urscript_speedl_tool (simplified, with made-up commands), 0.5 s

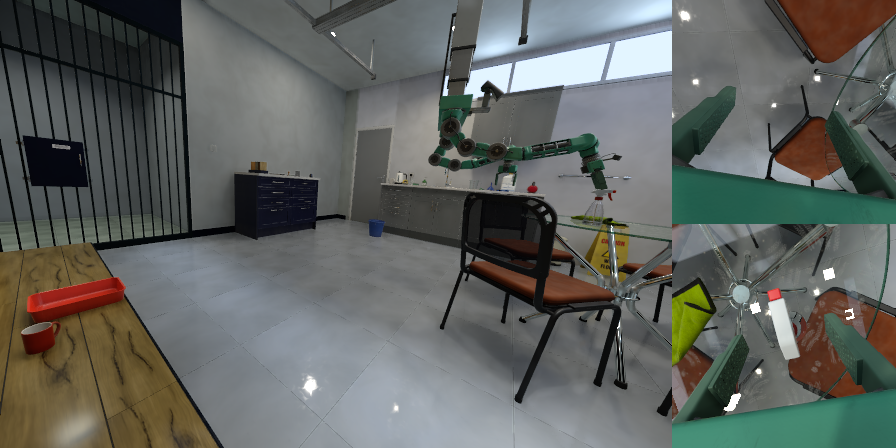R 1356 -67 1161, 31 92 -25, -64 0 -77, 87. L 1303 -75 1761, 0 100 -3, 59 -2 -81, 104. Base. Camera 879, 1 19 98, 100 -7 0

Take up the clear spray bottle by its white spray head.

right: speedl(in_tool([-0.004, 0.000, 0.054, 0.00, -0.01, -0.01]), a=5)
right: rq_move(133)
left: speedl(in_tool([0.000, 0.000, 0.000, 0.00, 0.00, 0.00]), a=5)
left: rq_move(0)
set_base([0.000, 0.000, 0.000])
